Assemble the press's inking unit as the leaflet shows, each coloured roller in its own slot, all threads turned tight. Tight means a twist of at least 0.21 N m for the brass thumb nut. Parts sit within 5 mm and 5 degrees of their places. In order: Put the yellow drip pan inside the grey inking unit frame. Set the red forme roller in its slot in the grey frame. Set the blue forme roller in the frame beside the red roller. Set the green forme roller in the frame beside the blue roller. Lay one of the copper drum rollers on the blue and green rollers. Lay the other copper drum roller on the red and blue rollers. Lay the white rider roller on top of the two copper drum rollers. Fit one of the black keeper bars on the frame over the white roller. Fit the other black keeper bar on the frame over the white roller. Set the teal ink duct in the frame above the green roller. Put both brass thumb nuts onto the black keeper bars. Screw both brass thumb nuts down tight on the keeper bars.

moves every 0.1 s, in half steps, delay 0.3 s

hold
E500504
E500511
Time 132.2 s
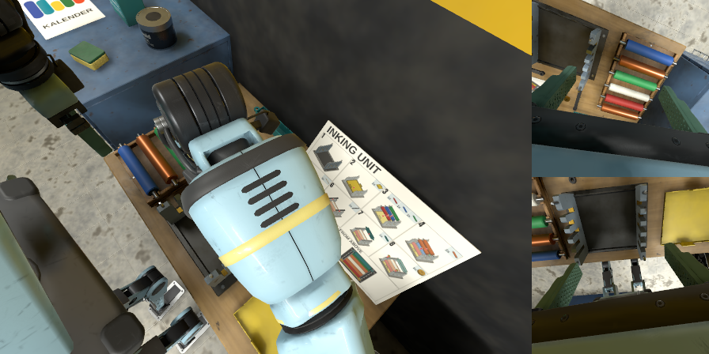C564 R488602294500600500574500433110e523567229 L425596320499600500426500567110e364569357

E500515
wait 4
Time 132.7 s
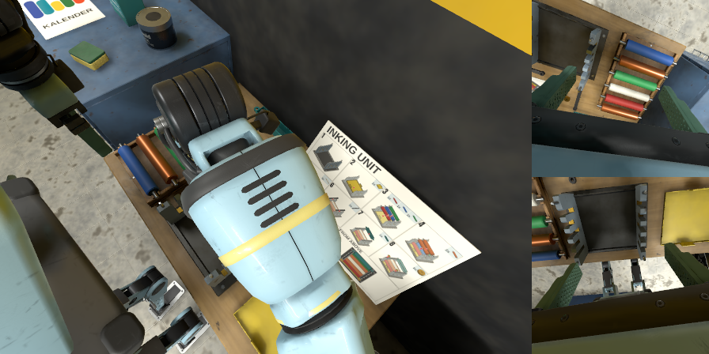C564 R488602294500600500574500433110e523567229 L425596320499600500426500567110e364569357

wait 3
B501501499
B503506493
B507514484
B511522475
B514527470
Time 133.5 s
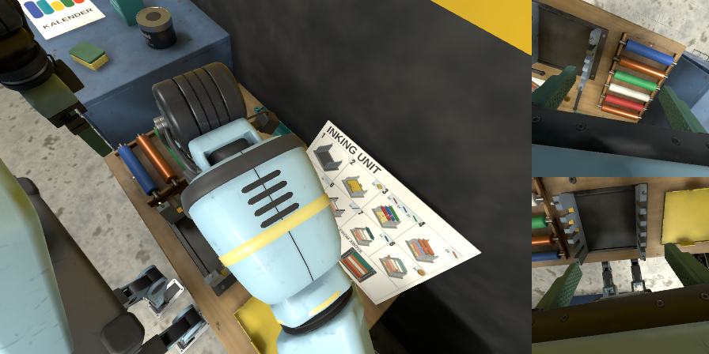C564 R488602294500600500574500433110e523567229 L426595320499600500426500567110e364569357

B515527469
B513524472
B510518478
B505510488
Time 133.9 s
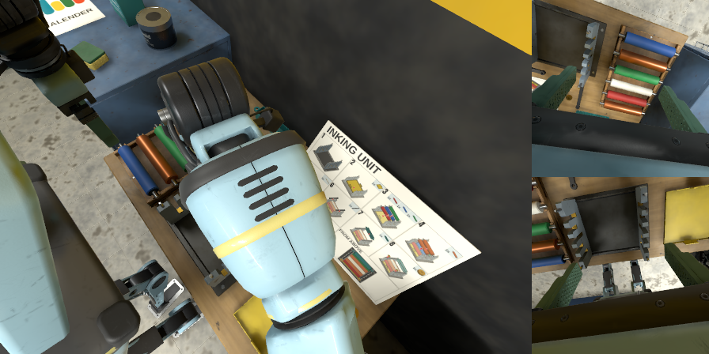C564 R488602297500600500569500428110e519567230 L428595327499600500431500572110e369569368

hold
hold
hold
hold
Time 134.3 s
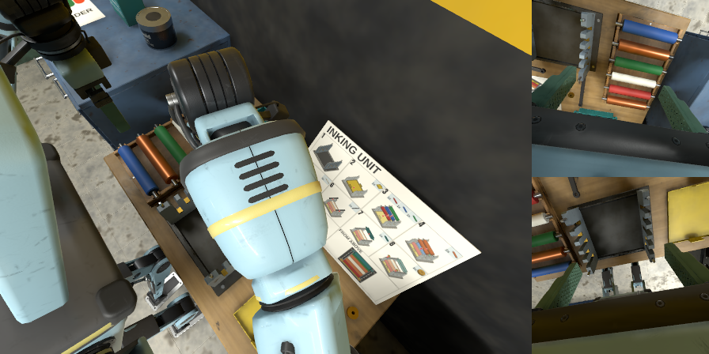C564 R489602301500600500564499423110e516567231 L431596335499600499436500576110e375569379

hold
hold
hold
hold
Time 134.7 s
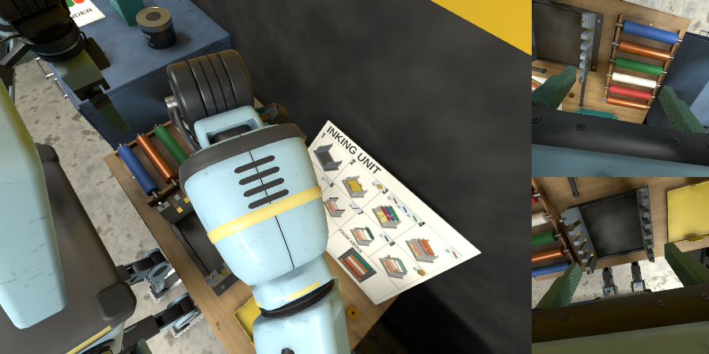C564 R489602300500600500564500423110e516567230 L431596334499600500435500576110e375569379

R500502500 L500502500
Re501496498 Le499496502
Re501492498 Le497492503
R500502500e503486497 L502502501e495488503
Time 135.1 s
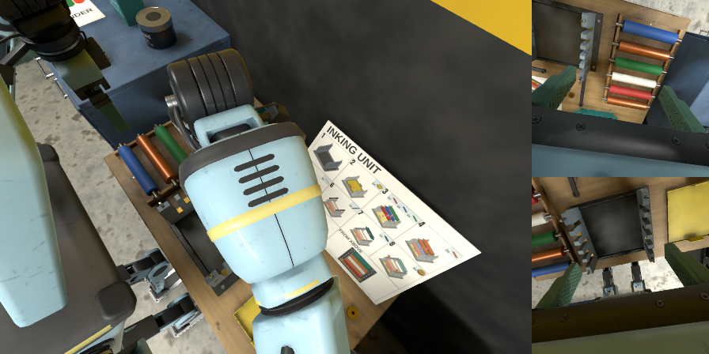C564 R489602300500600500564500423110e516567230 L431596334499600500435500576110e375569379

Re503484497 Le495484503
Re503478497 Le493478502
R502504501e501476496 Le492476504
Re501474496 Le492474504
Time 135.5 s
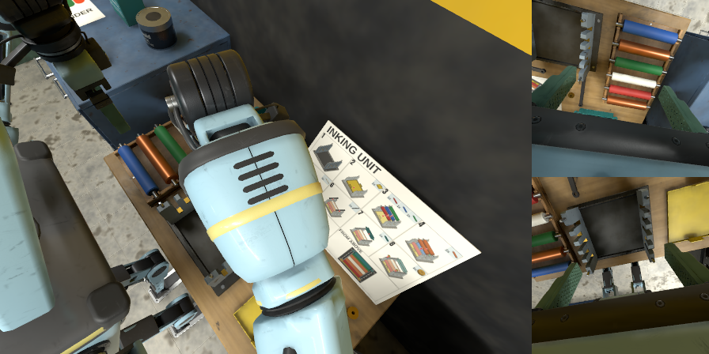C564 R489602300500600500564500423110e516566230 L431596334499600500435500576110e375567379

Re499472494 Le492472501
Re497470495 L502502501e490470499
Re497470495 Le490470499
Re494470495 Le490470497
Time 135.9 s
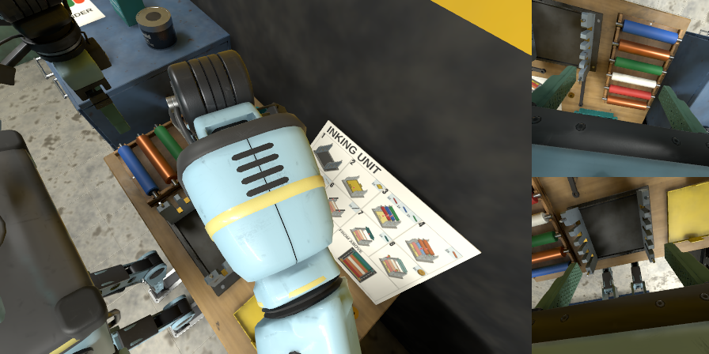C564 R489602300500600500564500423110e516560229 L431596334499600500436500576110e373562380

R500500500e493472496 L500500500e491472495
Re493478496 Le492476494
R500498500e491480495 L501498498e492478494
Re494488498 L500498500e495488496
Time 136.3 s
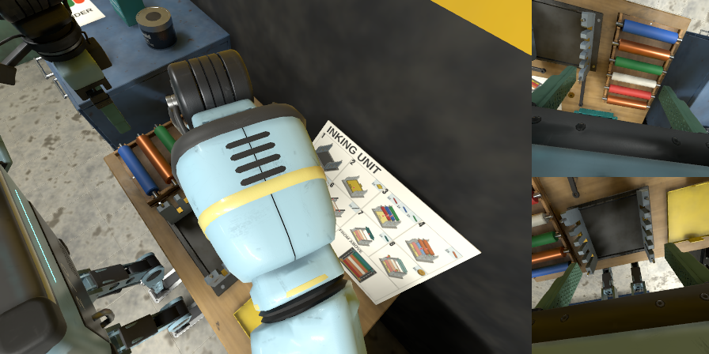C564 R489602300500600500564500423110e515553228 L431596334499600500436500576110e370555380

R500494500 Le493488496
hold
hold
hold
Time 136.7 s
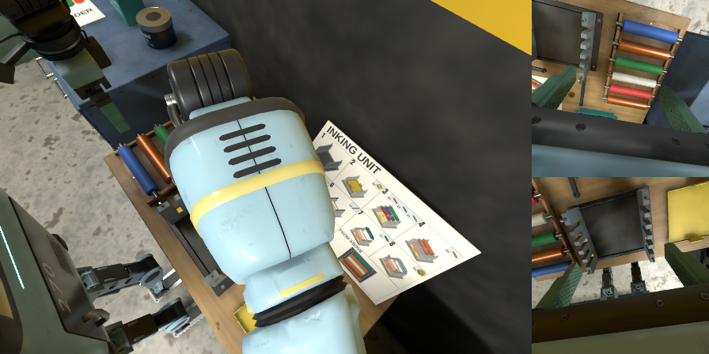C564 R489602300500600500564500423110e513549227 L431596334499600500436500577110e369550378

hold
hold
R509510492500506500500 L504512508500506500500
R520524483500516500500 L510526519500516500500
R533544470500528500500 L517548535500528500500
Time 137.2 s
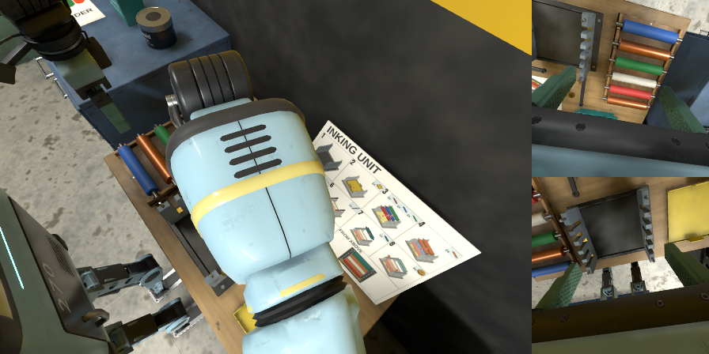C564 R489602300500600500564500423110e514549227 L431596334499600499436500576110e369550378

R545560459501538498460 L524564549500538500460
R553570453501546498460e521530447 L528574554500544500460
R555574450500548500460e518528444 L529576556501548498460
R555574447500548500460 L529580558501548498462
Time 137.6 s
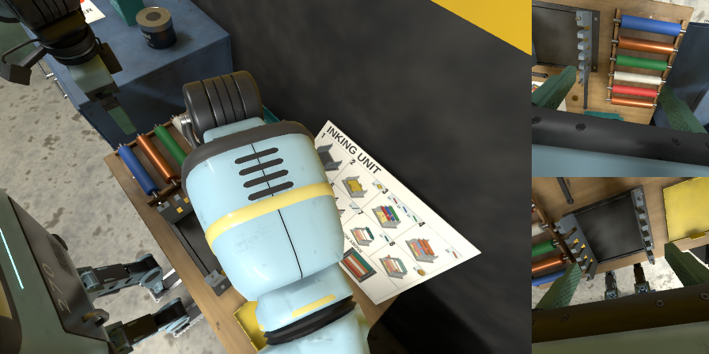C564 R495609295500600500551500414110e517553220 L434604340499600499449500586110e369558381

R555578447500548500460 L528582560501548498500
R555572450500548500460 L529578558501548498500e506540508
R555574450498548499473 L528578557501548498500e509536505
R556574448498548499500 L528580557501548498500e512538505
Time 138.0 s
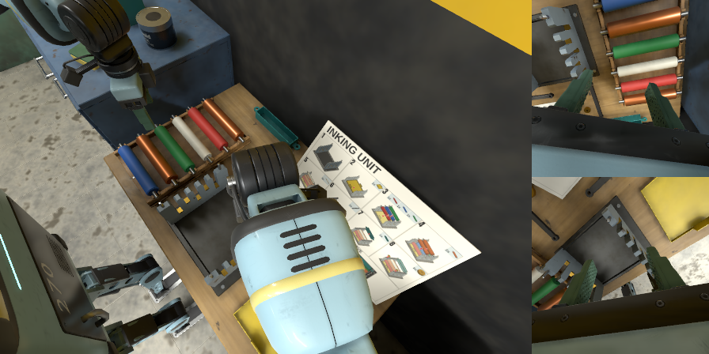C564 R507626284500600500517500401053e521561208 L440621352499600499482501598056e370569384

R556572448501546498500 L529578558501548498500e516538503
R554576448501546498500 L529580558500548500500e520540501
R555574450501548498500 L529578558500548500500e523536498
R556576448500548500500 L528580557501548498500
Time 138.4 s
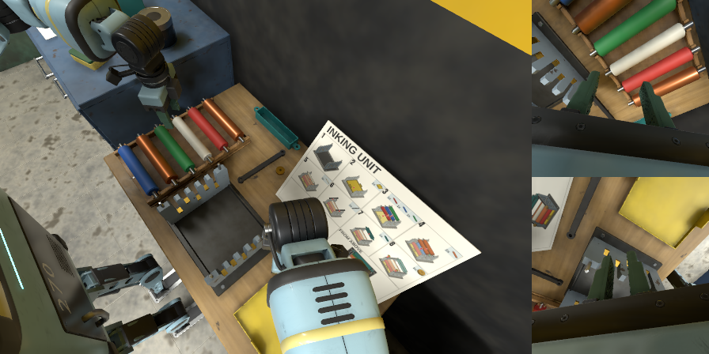C564 R518640275500600500485500401019e523567200 L446637363500600499514501599054e371575385

R554576448498548499500 L528580557501548498500
R551570451500546497500 L529576556501546498500
R548564454501542498500e498540475 L527570551501544498500
R538548464500530500500 L520552538500534500500
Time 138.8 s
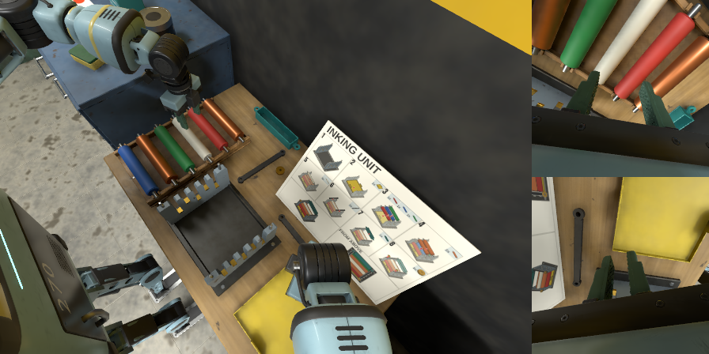C564 R530657263500600500450500413019e523575191 L452655376499600499549501587054e376584385

R522532477500520500500 L512532523500520500500
R511512491 L508512512501510498500
hold
L500500500
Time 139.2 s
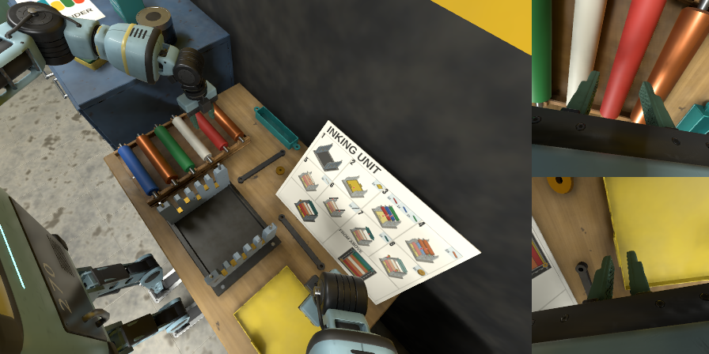C564 R540671254500600500426500432019e523583187 L457670387499600499573502568054e383593383

hold
R500502500
R500506500
R500512503
R499524504
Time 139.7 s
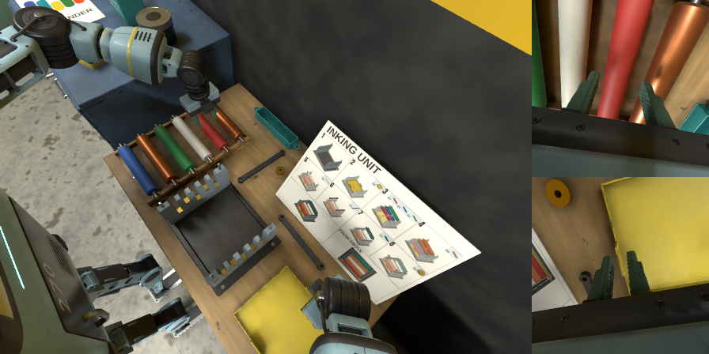C564 R541673253500600500424500435019e522584186 L458672388499600500576501564054e384594383

R499534504
R499538504
R499534507
R499526504
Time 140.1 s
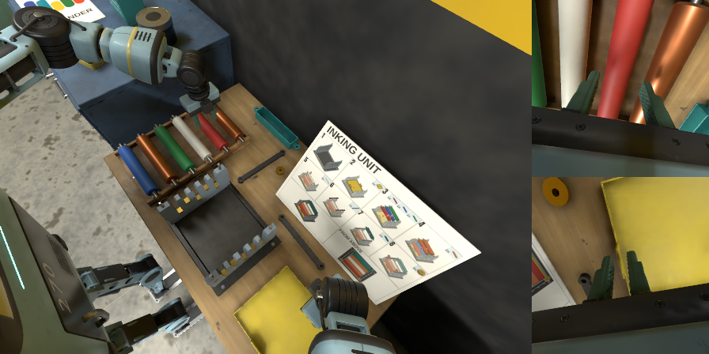C564 R541676253501600500424500435019e523585187 L458672388499600500576501565054e384594383

R500518503502500501481
hold
hold
hold
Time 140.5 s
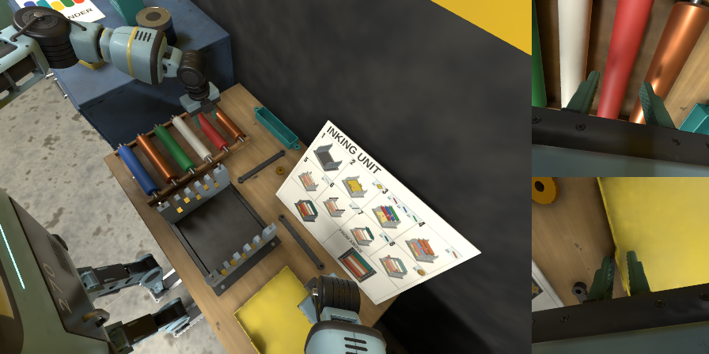C564 R541683254500600500424500435019e523589191 L458672388499600500576501565054e384594383

R500496500
R497484503
R493466505
R484436513
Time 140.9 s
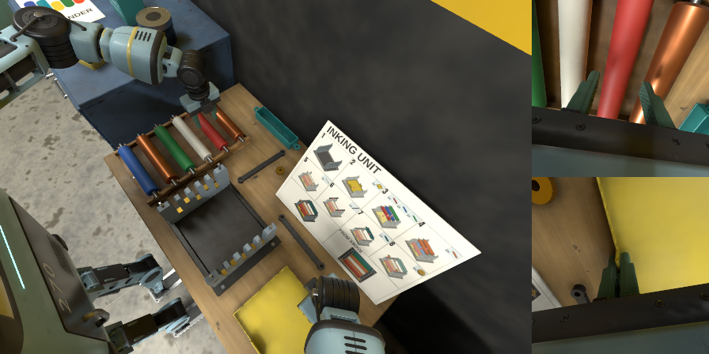C564 R541684255500600501424500436003e523589191 L458672388499600500576501565054e384594383

R475408521e498458493
R467390527e497450497
R463386529499502502500e496452499
R462384530e496454502
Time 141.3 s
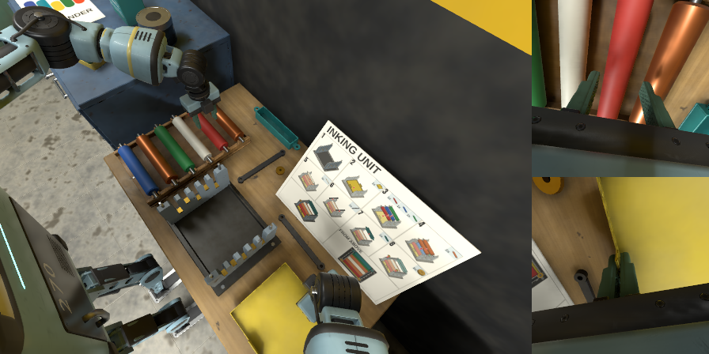C564 R539674257500600501424501435003e523586189 L458672388499600500576501565054e384594383

R462388530e497456510
R456400534e497458519
R450416541e498460530
R434454551e503472549
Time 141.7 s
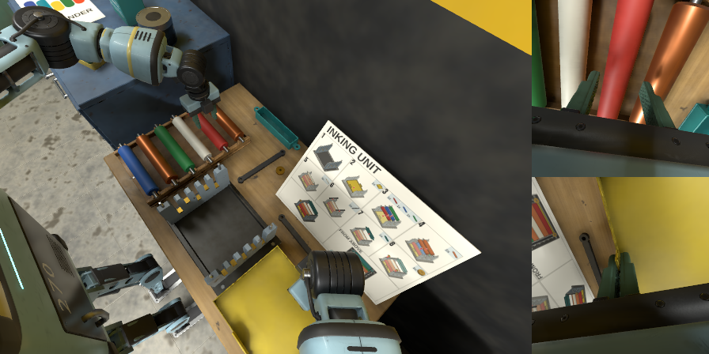C564 R531649262501600501423501436003e522576188 L458672388499600500576501564054e384594383

R422488562e505480569
R414512566e505488582
R418520564
R436520548
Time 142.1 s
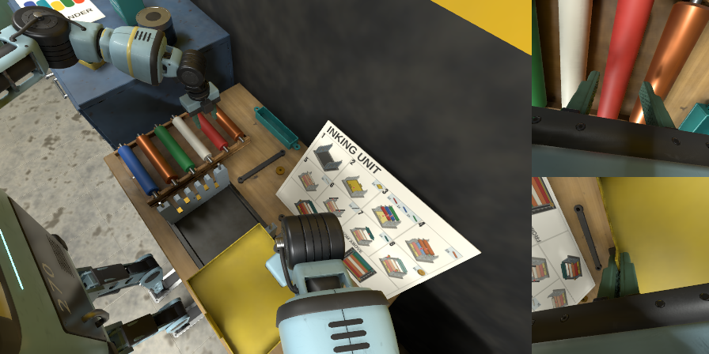C564 R518635272501600500423501436003e522567194 L458672388499600500576501565054e384593383

R459510531
R481504513
R495502503
hold
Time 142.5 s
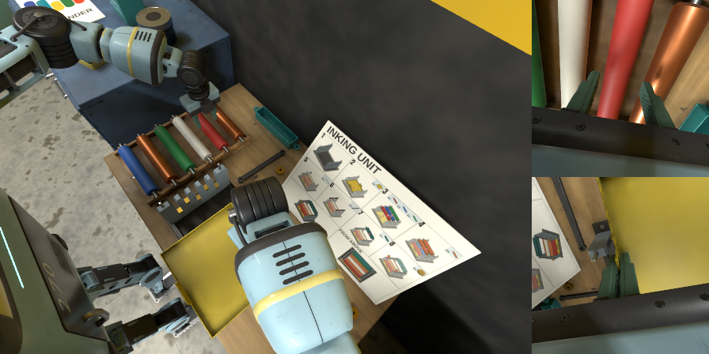C564 R502639284501600500423501436003e522566211 L458672388499600500576501565054e384594383

hold
R495490512
R493482528497500503500
R488480555
R483484580
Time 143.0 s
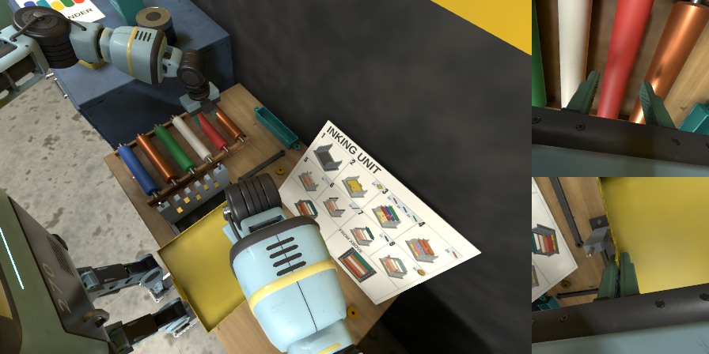C564 R501640285501600500423501436003e522566213 L458672388499600500576501565054e384594383

R480494593e478496589
R480508593e474504590
R482530571499498502500e478520573
R487554547e486534551
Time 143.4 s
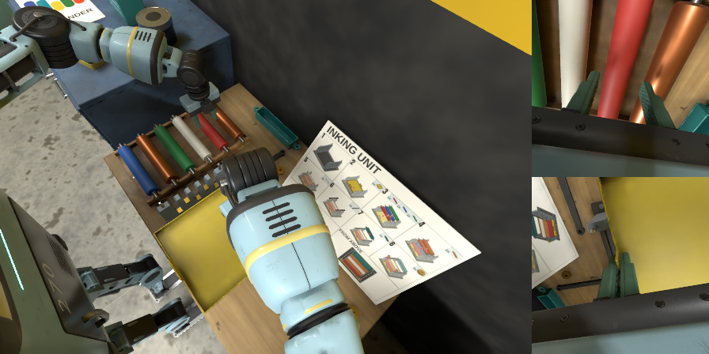C564 R498636296500600499423500436003e520565225 L458672388499600500576501565054e384594383

R495568522e495536527
R499578504
R500580497
R500580497
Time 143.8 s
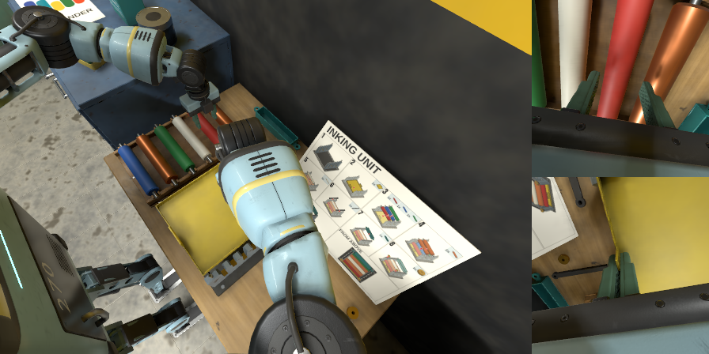C564 R495643313500600499424499435003e515569241 L458672389500600500576500565054e384593383

R500588497
R500590497
R497582497
R498566499
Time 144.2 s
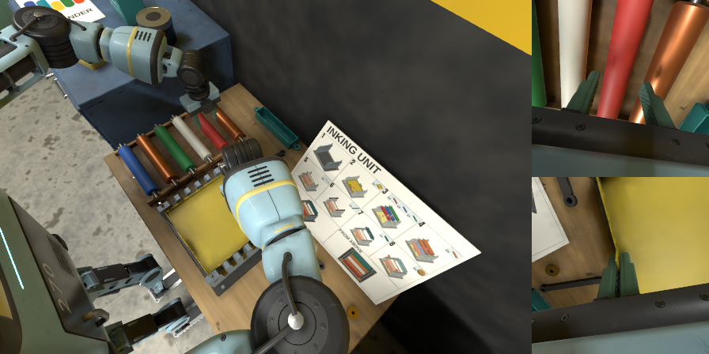C564 R495660313500600499424499435003e516579245 L458672388499600500576501565054e384593383

R498542499
R498520499
R500506497
hold
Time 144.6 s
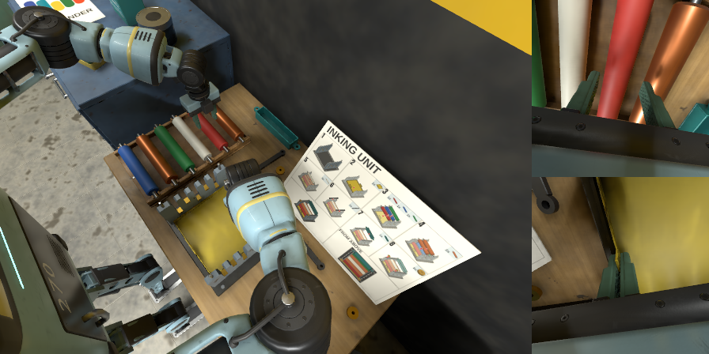C564 R494680313500600499424499435003e514591248 L458672388499600500576501565054e384594383

hold
hold
R500498500
hold
hold
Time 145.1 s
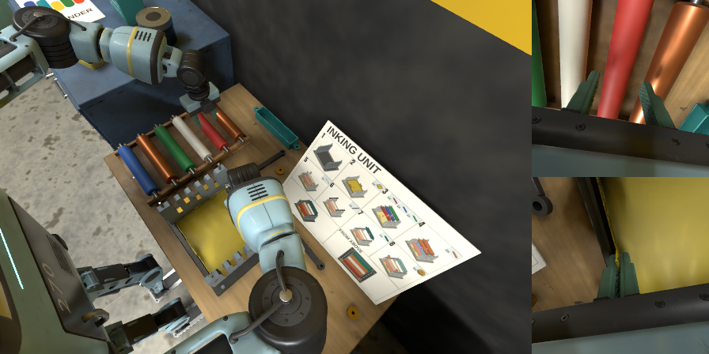C564 R494681313499600499424499436003e514591248 L458672388499600500576501565054e384594383

hold
R500498500499500502511 L500508500
R500500500500500500500 L498518499
L497532497
R500500500 L497540497
R498490499 L498536499501502498500
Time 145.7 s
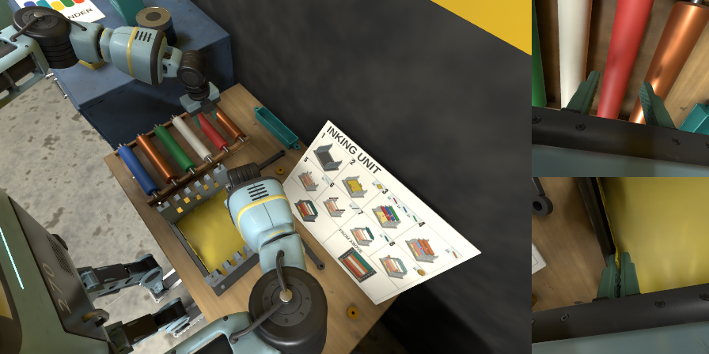C564 R494681313499600499424499435011e514591248 L458673388499600500576501565054e384594383

R500474497 L499522502501502498460
R509448495 L497510500500500500460
R521426494500500500515 L500504500500500500460
R536408491 L501500498500500500460
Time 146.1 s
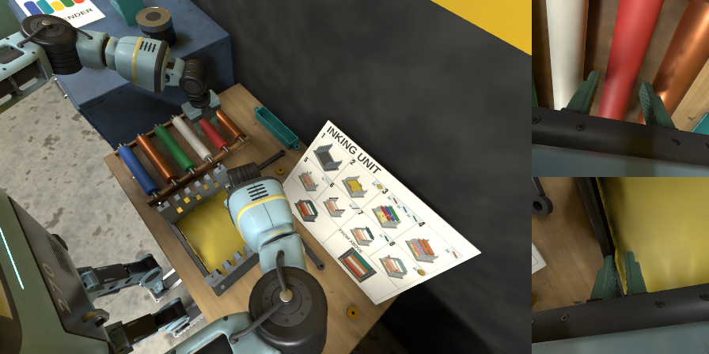C564 R494680313499600499424499435014e514591248 L457680388500600500577500564054e385598382

R547402487500502500500
R555400484
R561408480500502500500 L501498498
R575430476500504500500e509464461 L501486496
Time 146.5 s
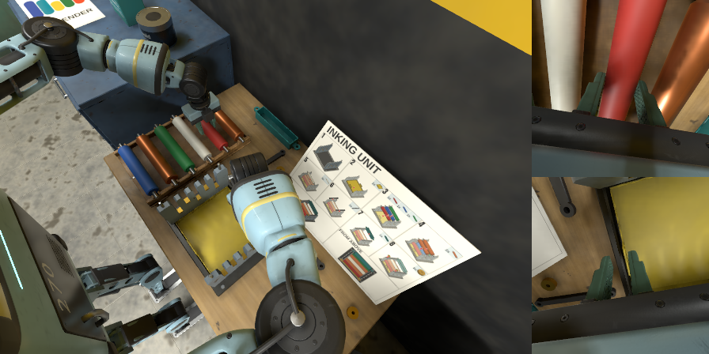C564 R499665312500600500424499435029e517582242 L457681388500600500577500564040e385598382

R587452474 L501468490
R597476469500502500500 L503436481
R595492467498502499500 L501408467e485452508
R574502473498502499500 L499392457e485444508
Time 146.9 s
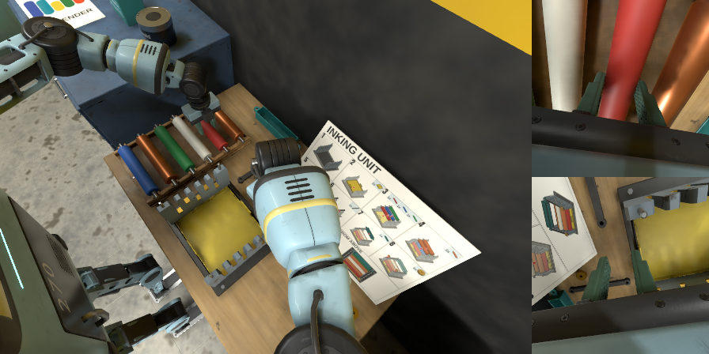C564 R513646308500600500422500437029e520573233 L457681387499600500577501564040e385598382

R548502483 L498390452e488446505
R522502492 L498390449e493448502
L498390449e496448499
R500500500 L499408439e504454495
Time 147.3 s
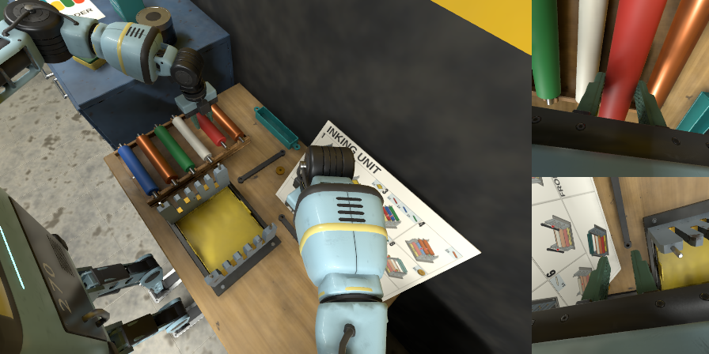C564 R532643302500600500421500438029e522573227 L457663381500600500577500564040e382589384

L500428425
L500458406
L500482393
L501498386
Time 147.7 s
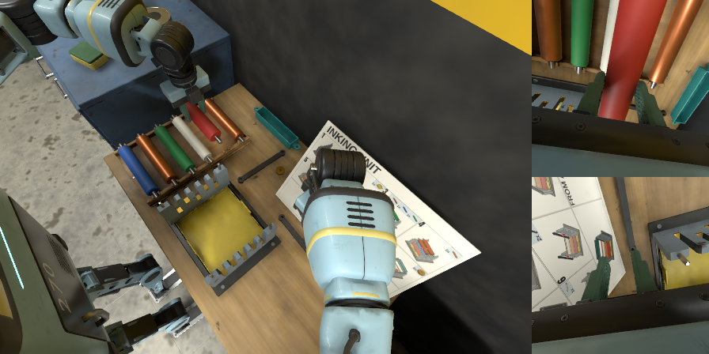C564 R535643301500600500421500438029e522573226 L457641370500600500577500564040e381579384

L502508385e549494481
L501522386e556500476
L500530388e561508473
L500536393e565514469
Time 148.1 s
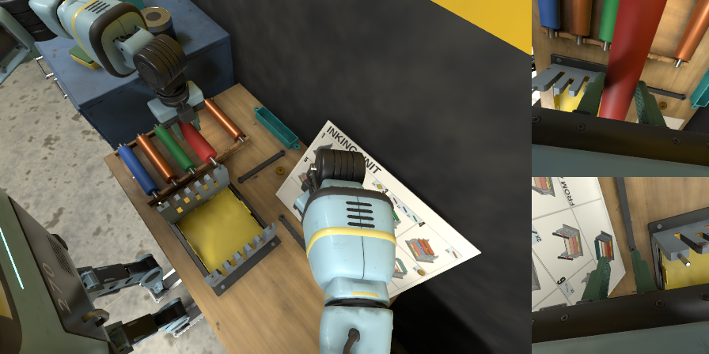C564 R535643301500600500421500438029e522574226 L457636347500600500577500564040e388576381

L500534403e562514466
L502522426e547510472
L500514453e531508479
L498508477e513504490
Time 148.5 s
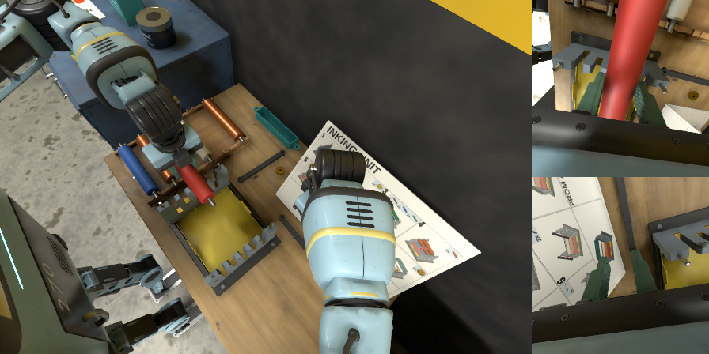C564 R535643301500600500421500438029e522574226 L457643322500600500577500564040e401577375

Le504500498
hold
hold
hold
